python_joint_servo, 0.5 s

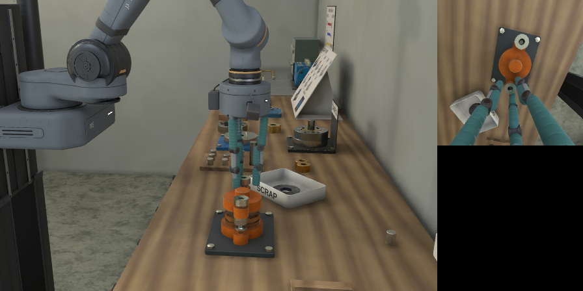R joints 25 -16 25 122 -9 38 -164, 510 -115 955, 1 0 -100, -57 -82 0, 34. Torso joints 803. Base. Camera 549 -1053 1295, -9 96 -28, 100 10 0
arm.servo_j([0.440, -0.280, 0.436, 2.127, -0.166, 0.666, -2.871])
arm.gripper.move(0.034)
torso.move(0.803)
base.move(0.000, 0.000, 0.000)

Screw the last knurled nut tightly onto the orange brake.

arm.servo_j([0.400, -0.224, 0.435, 2.130, -0.168, 0.664, -2.605])
arm.gripper.move(0.000)
